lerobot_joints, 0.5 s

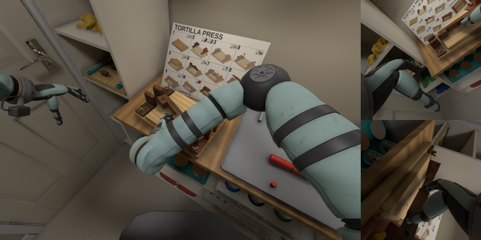R joints 102 11 -101 105 92 -141 118, 447 11 83, 48 -73 -49, 83 56 -2, 67, tips 13 2 105, 21 81 106, 6 81 105. L joints 53 110 -47 127 104 -49 34, 433 338 178, 1 0 -100, -93 36 -1, 81, tips 13 10 103, 20 -88 105, 5 -90 105. Torso joints 240. Base. Camera 141 4 508, 61 1 -79, 1 -100 0
{"right_j1.pos": 101.9, "right_j2.pos": 11.3, "right_j3.pos": -101.4, "right_j4.pos": 105.2, "right_j5.pos": 91.9, "right_j6.pos": -141.2, "right_j7.pos": 117.6, "right_grip.pos": 83, "right_thumb_x.pos": 12.7, "right_thumb_y.pos": 1.7, "right_thumb_z.pos": 105.0, "right_index_x.pos": 20.6, "right_index_y.pos": 81.4, "right_index_z.pos": 105.6, "right_middle_x.pos": 5.9, "right_middle_y.pos": 81.5, "right_middle_z.pos": 105.5, "left_j1.pos": 53.0, "left_j2.pos": 109.7, "left_j3.pos": -46.7, "left_j4.pos": 126.6, "left_j5.pos": 104.3, "left_j6.pos": -49.0, "left_j7.pos": 34.3, "left_grip.pos": 100, "left_thumb_x.pos": 12.9, "left_thumb_y.pos": 10.3, "left_thumb_z.pos": 103.3, "left_index_x.pos": 19.9, "left_index_y.pos": -88.2, "left_index_z.pos": 104.6, "left_middle_x.pos": 5.3, "left_middle_y.pos": -89.7, "left_middle_z.pos": 105.4, "t1.pos": 240.0, "forward.pos": 0.0, "left.pos": 0.0, "turn_left.pos": 0.0}

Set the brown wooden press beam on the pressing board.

{"right_j1.pos": 101.4, "right_j2.pos": 19.1, "right_j3.pos": -90.6, "right_j4.pos": 109.3, "right_j5.pos": 89.6, "right_j6.pos": -136.0, "right_j7.pos": 108.9, "right_grip.pos": 65, "right_thumb_x.pos": 14.6, "right_thumb_y.pos": 35.2, "right_thumb_z.pos": 100.8, "right_index_x.pos": 19.1, "right_index_y.pos": 63.2, "right_index_z.pos": 106.5, "right_middle_x.pos": 5.3, "right_middle_y.pos": 64.9, "right_middle_z.pos": 104.4, "left_j1.pos": 53.1, "left_j2.pos": 109.7, "left_j3.pos": -46.6, "left_j4.pos": 126.6, "left_j5.pos": 104.4, "left_j6.pos": -49.2, "left_j7.pos": 34.4, "left_grip.pos": 100, "left_thumb_x.pos": 13.0, "left_thumb_y.pos": 10.4, "left_thumb_z.pos": 103.5, "left_index_x.pos": 19.2, "left_index_y.pos": -89.0, "left_index_z.pos": 104.3, "left_middle_x.pos": 5.2, "left_middle_y.pos": -89.2, "left_middle_z.pos": 105.3, "t1.pos": 239.4, "forward.pos": 0.0, "left.pos": -0.1, "turn_left.pos": 0.0}
